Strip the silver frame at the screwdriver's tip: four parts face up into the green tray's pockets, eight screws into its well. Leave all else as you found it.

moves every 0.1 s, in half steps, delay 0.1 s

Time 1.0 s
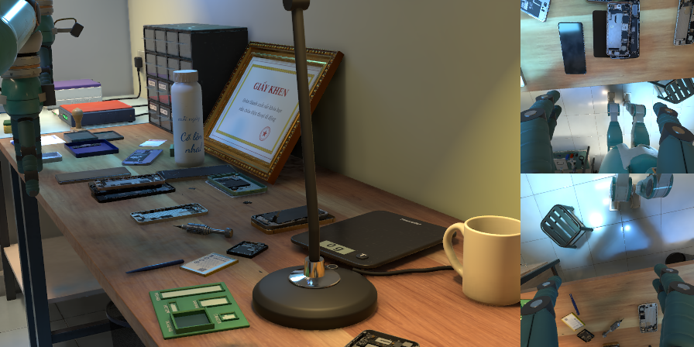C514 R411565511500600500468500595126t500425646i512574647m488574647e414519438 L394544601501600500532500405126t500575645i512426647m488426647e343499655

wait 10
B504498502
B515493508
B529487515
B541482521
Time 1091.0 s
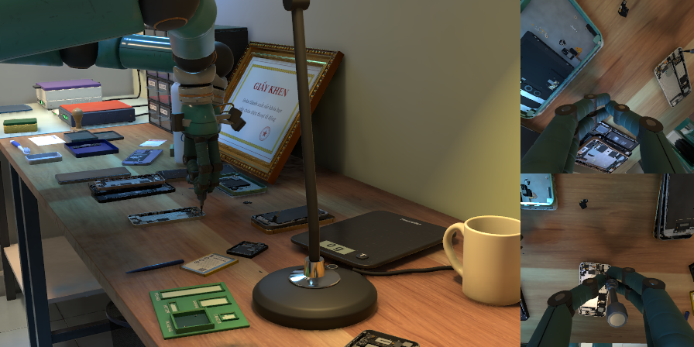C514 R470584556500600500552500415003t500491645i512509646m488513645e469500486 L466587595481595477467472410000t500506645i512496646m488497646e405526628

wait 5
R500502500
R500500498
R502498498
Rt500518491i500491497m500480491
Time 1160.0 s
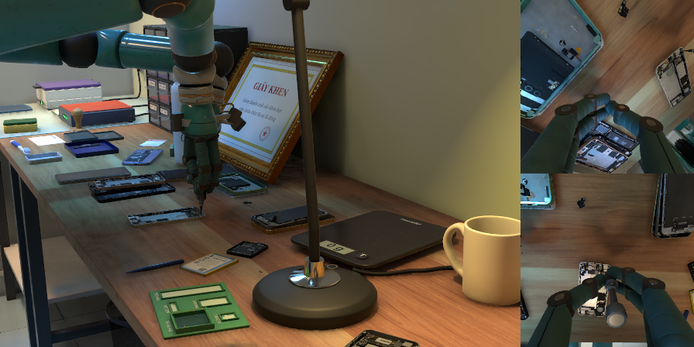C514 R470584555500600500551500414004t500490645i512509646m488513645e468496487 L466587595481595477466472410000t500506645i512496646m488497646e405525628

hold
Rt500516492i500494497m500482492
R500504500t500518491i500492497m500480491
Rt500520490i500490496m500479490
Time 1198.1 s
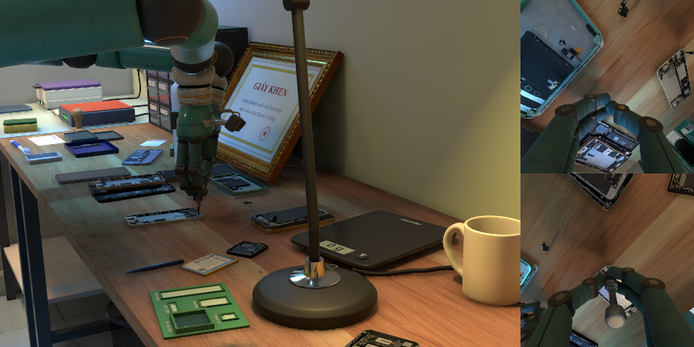C514 R470584554500600500467500406003t500491645i512509646m488513645e470505482 L466587595481595477466472410000t500506645i512496646m488497646e405526628

hold
hold
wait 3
R500502498
R500498498
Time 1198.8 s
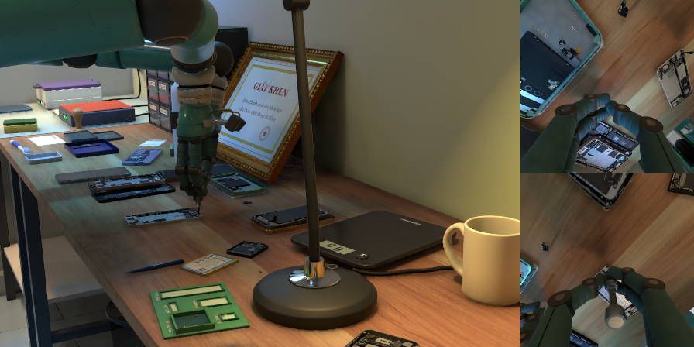C514 R470584554500600500467500406003t500491645i512509646m488513645e470505482 L466587595481595477466472410000t500506645i512496646m488497646e405526628

hold
Rt500518490i500492497m500480490
Rt500514493i500496498m500483492
R500502500
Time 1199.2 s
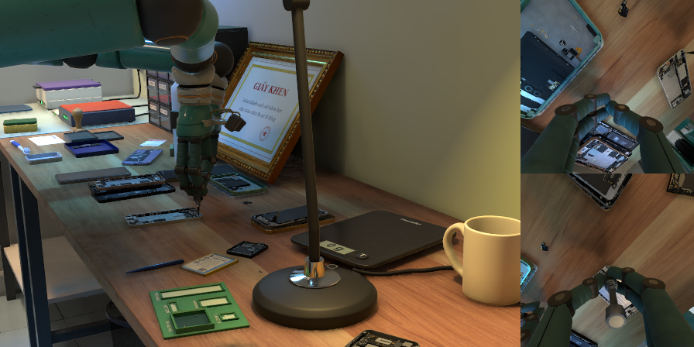C514 R470583554500600500467500406003t500491645i512509646m488513645e470505482 L466587595481595477467472410000t500506645i512496646m488497646e405526628

R500504500i500495498
R500504500
Rt500515492i500494498m500482492
R500504500t500518491i500492497m500480491
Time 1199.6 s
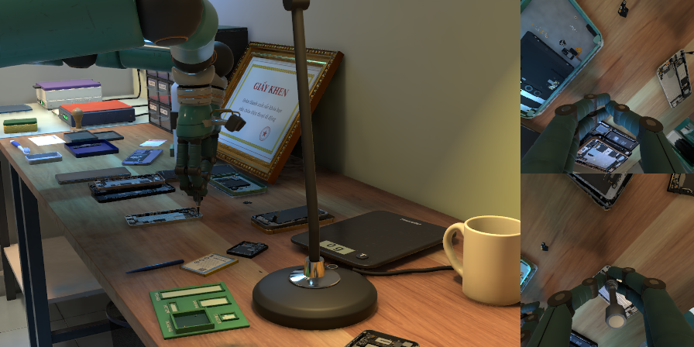C514 R470584554500600500466500406004t500490645i512509646m488513645e470505482 L466587595481595477466472410000t500506645i512496646m488497646e405526628

Rt500520489i500490496m500478490
Rt500521489m500478489
Ri500490496
hold
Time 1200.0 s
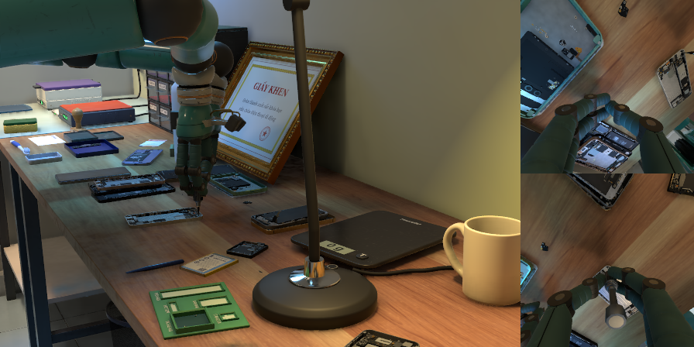C514 R470584554500600500466500406003t500491645i512509646m488513645e470505482 L466587595481595477467472410000t500506645i512496646m488497646e405526628

hold
hold
hold
hold
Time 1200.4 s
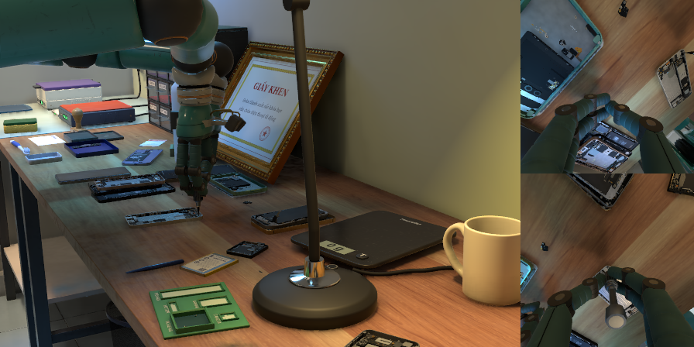C514 R470584554500600500466500406003t500491645i512509646m488513645e470505482 L466587595481595477467472410000t500506645i512496646m488497646e405526628

hold
hold
hold
hold
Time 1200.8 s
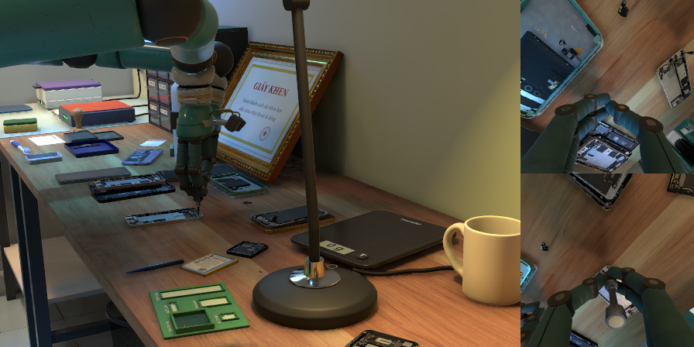C514 R470584554500600500466500406003t500491645i512509646m488513645e470505482 L466587595481595477466472410000t500506645i512496646m488497646e405526628

hold
R500502500
R500500500
R500498500
